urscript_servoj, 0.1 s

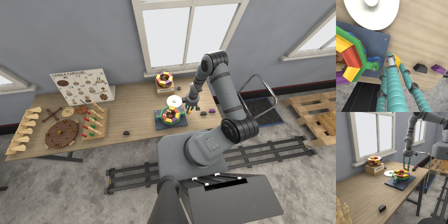R joints 71 -82 62 111 -1 7 -50, 438 -89 80, 0 0 -100, 85 -53 0, 40. Torso joints 902. Base. Camera 3 159 936, 46 -7 -89, -16 -99 0
servoj([1.2465, -1.4240, 1.0822, 1.9436, -0.0132, 0.1287, -0.8808])
rq_move(175)
set_torso([0.902])
set_base([0.000, 0.000, 0.0000])

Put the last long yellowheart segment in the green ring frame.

servoj([1.2229, -1.3998, 1.0075, 1.9593, -0.0243, 0.2068, -0.9005])
rq_move(193)
